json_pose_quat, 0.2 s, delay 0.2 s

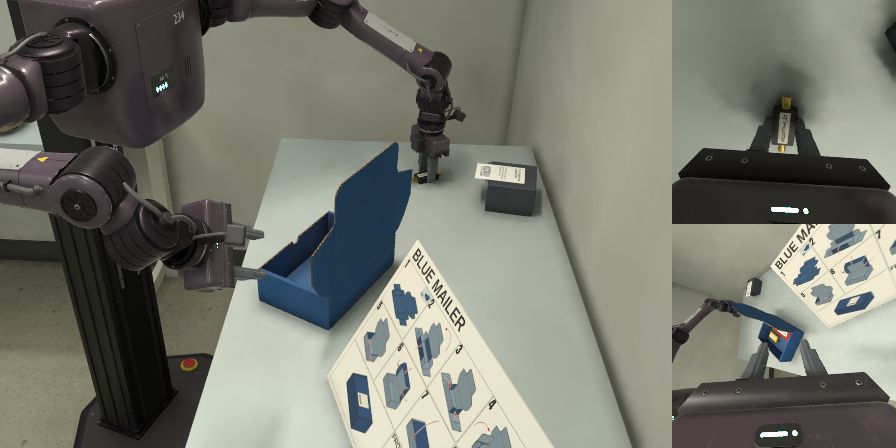R 457 -305 1124, 25 78 -58, 35 -63 -69, 45. L 478 545 815, 0 0 -100, 74 -67 0, 31. Base. Camera 869 -1000 1702, -32 77 -55, 92 38 0
{"right": {"position": [0.457, -0.305, 1.124], "rotation": [0.417, -0.882, -0.106, -0.191], "gripper": 0.045}, "left": {"position": [0.478, 0.545, 0.815], "rotation": [0.001, 0.914, 0.405, -0.001], "gripper": 0.031}, "base": [0.000, 0.000, 0.000]}

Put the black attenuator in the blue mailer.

{"left": {"position": [0.473, 0.526, 0.902], "rotation": [0.001, 0.933, 0.360, 0.000], "gripper": 0.000}}
